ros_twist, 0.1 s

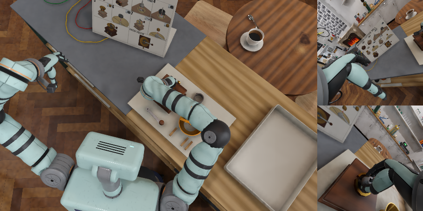R 577 -107 107, 0 -1 -100, 80 -60 1, 24, tips 13 19 104, 18 55 105, 3 57 105. L 445 247 371, 0 0 -100, -100 0 0, 81, tips 13 10 103, 18 -89 104, 3 -90 105. Base. Camera 184 -149 1073, 30 6 -95, 22 -98 0

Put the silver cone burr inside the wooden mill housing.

right_twist: {linear: {x: 0.000, y: 0.000, z: -0.026}, angular: {x: 0.00, y: 0.00, z: 0.00}}
right_gripper: {position: 0.010}
right_thumb: {thumb_x: 0.000, thumb_y: 0.000, thumb_z: 0.000}
right_index: {index_x: 0.000, index_y: 0.000, index_z: 0.000}
right_middle: {middle_x: 0.000, middle_y: 0.000, middle_z: 0.000}
left_twist: {linear: {x: 0.000, y: 0.000, z: 0.000}, angular: {x: 0.00, y: 0.00, z: 0.00}}
left_gripper: {position: 0.081}
left_thumb: {thumb_x: 0.000, thumb_y: 0.000, thumb_z: 0.000}
left_index: {index_x: 0.000, index_y: 0.000, index_z: 0.000}
left_middle: {middle_x: 0.000, middle_y: 0.000, middle_z: 0.000}
cmd_vel: {linear: {x: 0.000, y: 0.000}, angular: {z: 0.00}}
